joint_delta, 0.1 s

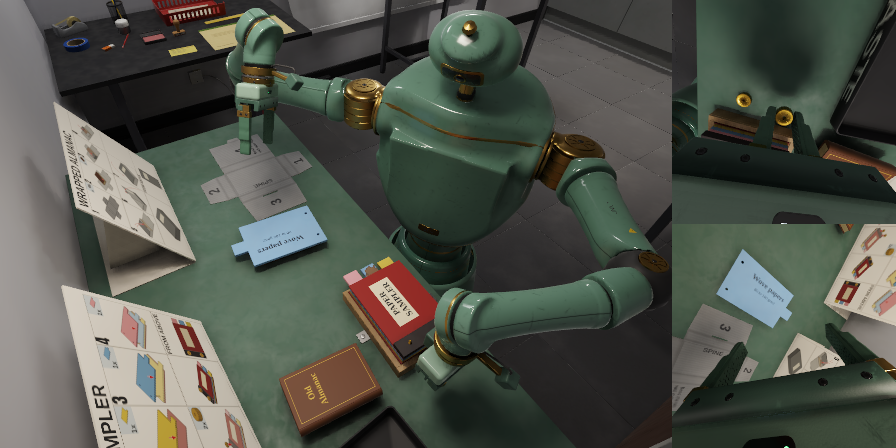R joints 102 80 -37 126 -127 141 -110, 396 -352 266, 41 11 -91, 87 25 42, 110. L joints 109 29 -91 81 -123 113 81, 590 161 64, -1 0 -100, 91 -41 -1, 24. Torso joints 212. Base. Camera 926 138 773, -59 -33 -74, -49 87 0

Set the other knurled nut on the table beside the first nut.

R500500500500500500500500 L479505478508513445330490 B500500500
